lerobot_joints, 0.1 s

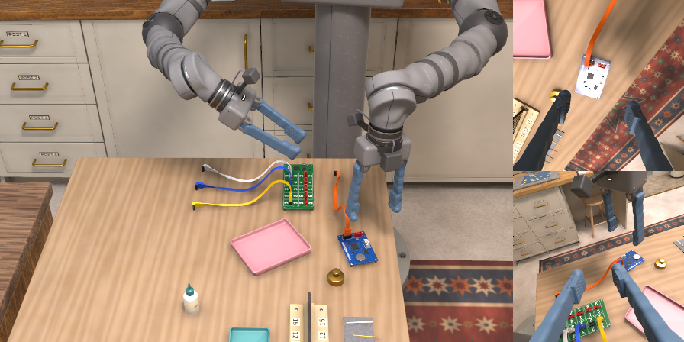R joints 54 29 -46 80 -104 83 -79, 614 -28 193, 3 84 -54, 100 -4 0, 40. L joints 75 18 -70 57 102 -107 102, 698 147 116, 10 -4 -99, -52 85 -9, 80. Camera 1806 173 1091, -76 -18 -63, -21 98 -3
{"right_j1.pos": 53.7, "right_j2.pos": 28.8, "right_j3.pos": -45.8, "right_j4.pos": 80.2, "right_j5.pos": -104.2, "right_j6.pos": 83.3, "right_j7.pos": -79.5, "right_grip.pos": 32, "left_j1.pos": 74.5, "left_j2.pos": 18.3, "left_j3.pos": -70.2, "left_j4.pos": 57.4, "left_j5.pos": 102.5, "left_j6.pos": -106.9, "left_j7.pos": 101.6, "left_grip.pos": 65}

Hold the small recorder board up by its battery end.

{"right_j1.pos": 55.3, "right_j2.pos": 25.8, "right_j3.pos": -47.2, "right_j4.pos": 72.2, "right_j5.pos": -102.5, "right_j6.pos": 84.8, "right_j7.pos": -86.8, "right_grip.pos": 32, "left_j1.pos": 76.0, "left_j2.pos": 9.6, "left_j3.pos": -71.7, "left_j4.pos": 43.7, "left_j5.pos": 95.4, "left_j6.pos": -103.6, "left_j7.pos": 89.8, "left_grip.pos": 65}
